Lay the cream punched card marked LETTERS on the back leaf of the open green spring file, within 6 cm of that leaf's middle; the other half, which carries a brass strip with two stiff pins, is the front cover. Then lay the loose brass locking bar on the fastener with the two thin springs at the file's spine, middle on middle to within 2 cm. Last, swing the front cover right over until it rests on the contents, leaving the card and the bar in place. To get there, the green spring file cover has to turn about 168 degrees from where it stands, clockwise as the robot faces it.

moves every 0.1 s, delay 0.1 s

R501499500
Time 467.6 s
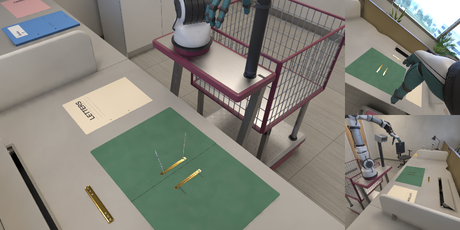C544 R540592440500600500422500438096t515488623i521606624m504606625r487607622e521522545

hold
R500500500
R499502500501499500500
R497505499502499500500
R495507498503499501500
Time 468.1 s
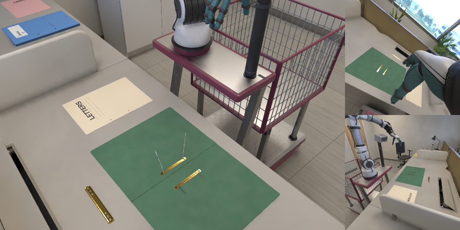C544 R539593440500600501422501437096t515488623i521606624m504606625r487607622e521522545

R493509497504498501500
R491511496504498500500
R489513496504498500500
R487515496505497500500
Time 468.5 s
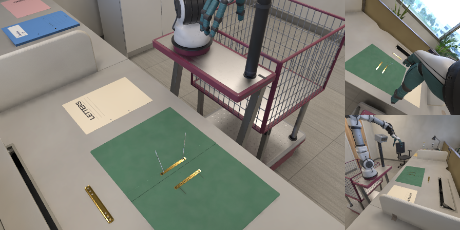C544 R536597438500600507424504436096t515488623i521606624m504606625r487607622e522522542

R485518496506496500500e505500491
R483520496507496500500e505500489
R481521496507496499500e503500487
R479522496507496498500
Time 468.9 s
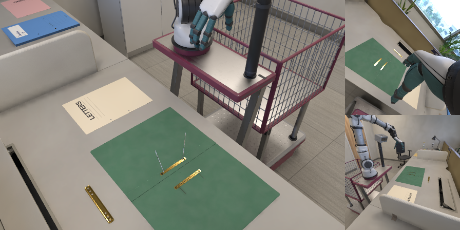C544 R529605437499599516427510432096t515488623i521606624m504606625r487607622e523522539

R476523498507496498500
R475525499507496498500
R473526500507495497500
R471527501507495496500
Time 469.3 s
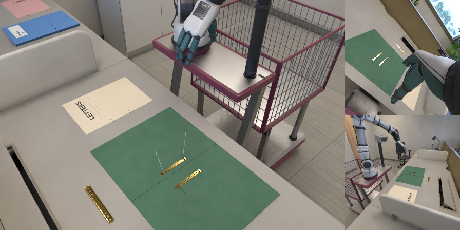C544 R518616436502596526432520429096t515488623i521606624m504606625r487607622e523523533

R469528503507495496500
R468528504506495495500e487502483
R467528506505495495500e483503485
R462531509505495494500e479503484
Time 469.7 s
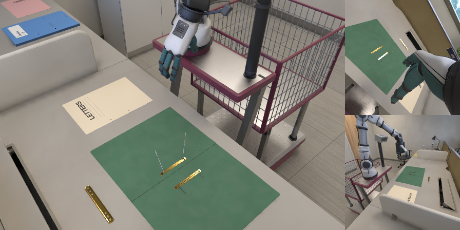C544 R507627438505593535439531427096t515488623i521606624m504606625r487607622e520523526

R462531511504495493500e479504486
R465528512502495493500e479504489
R465526514501496494500e477504491
R465526516500496494500e474505493
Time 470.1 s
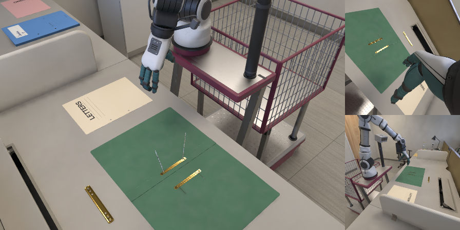C544 R491640442512591541448541425096t515488623i521606624m504606625r487607622e511525520

R465526518499496494500e472505496
R466524519498496494500e472505498
R467523521497497494500e471506501
R468522522497498495500e470506505
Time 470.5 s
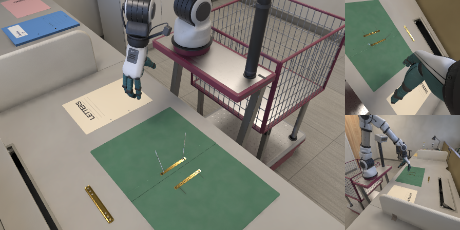C544 R476651450518590540457544421096t515488623i521606624m504606625r487607622e500527519

R469520523496498496500e470507508
R470520524495498497500e470507512
R472518525494498498500
R473516525494499499500
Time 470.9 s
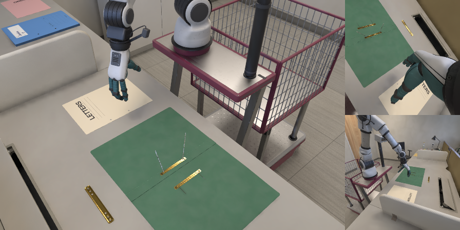C544 R463660459522591535461541417096t515488623i521606624m504606625r487607622e488530522

R474515525493500500500
R476513526493500501500
R477512526494500501500
R478511526494501502500
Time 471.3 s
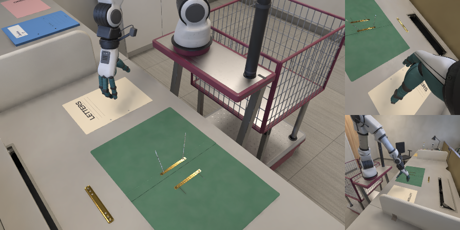C544 R452667470522594526462533413096t515488623i521606624m504606625r487607622e477533531

R480509525494501503500e485507524
R482508526494502504500
R484507524495502504500
R484506524496502504500
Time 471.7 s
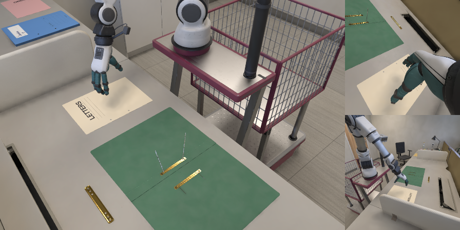C544 R444672480518597518459524412096t515488623i521606624m504606625r487607622e470536542

R485505523496502504500
R488504521497502504500
R489503521497502505500
R490502519498502505500
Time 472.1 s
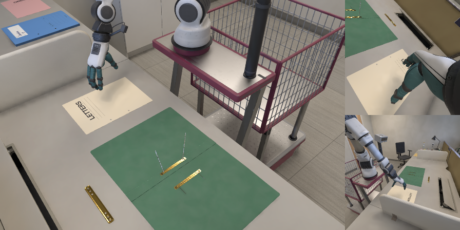C544 R437674489513598512455517412096t515488623i521606624m504606625r487607622e466539553

R491501518498502504500
R493501517498502504500e498505520
R494501515e498505519
R495501512499501503500e499504514
